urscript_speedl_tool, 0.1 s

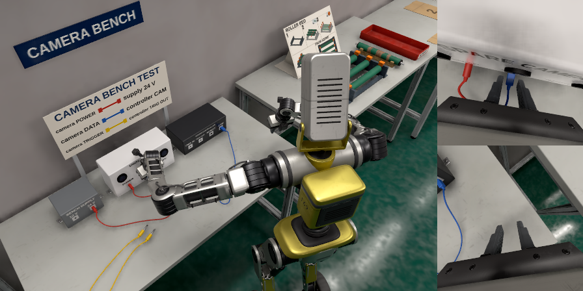R 231 1147 1199, -10 94 32, 96 0 29, 30. L -365 1225 1004, -28 90 32, 76 0 65, 30. Base. Camera 1281, -3 72 69, 100 4 0

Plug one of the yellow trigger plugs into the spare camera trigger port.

speedl(in_tool([0.000, 0.000, 0.000, 0.00, 0.00, 0.00]), a=5) # right
rq_move(186) # right
speedl(in_tool([-0.020, -0.001, -0.105, 0.00, 0.00, 0.00]), a=5) # left
rq_move(186) # left
set_base([0.000, 0.000, 0.00])
